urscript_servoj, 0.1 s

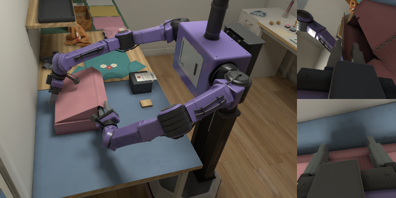R joints 73 21 108 45 -98 -78 49, 740 -221 68, 39 -1 -92, -3 -100 0, 86. L joints 91 23 42 80 -145 67 -134, 508 -39 114, -2 -100 0, 84 -2 -54, 24. Torso joints 729. Base. Camera 631 825 896, -28 -71 -64, -95 31 7
servoj([1.2658, 0.3599, 1.8876, 0.7917, -1.7082, -1.3598, 0.8522]) # right
rq_move(23) # right
servoj([1.5941, 0.3928, 0.7402, 1.4039, -2.5292, 1.1759, -2.3418]) # left
rq_move(191) # left
set_torso([0.729])
set_base([0.000, 0.000, 0.0000])

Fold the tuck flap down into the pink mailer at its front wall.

servoj([1.2657, 0.3605, 1.8878, 0.7934, -1.7068, -1.3611, 0.8502]) # right
rq_move(22) # right
servoj([1.6204, 0.3889, 0.7105, 1.4334, -2.4947, 1.1858, -2.2308]) # left
rq_move(157) # left
set_base([0.000, 0.000, 0.0001])
